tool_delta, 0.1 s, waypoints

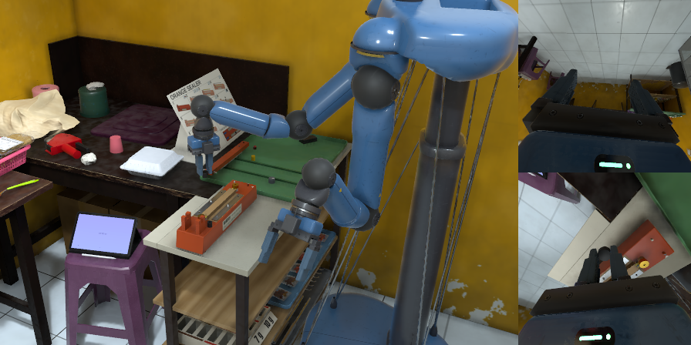R -167 805 1617, 0 100 0, 89 0 45, 23. L 66 734 995, -35 82 -44, 78 0 -62, 94. Base. Camera 932, 1 45 89, 100 -2 0

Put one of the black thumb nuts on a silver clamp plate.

R413481501500499493477 L500500500500501501500 B500499500
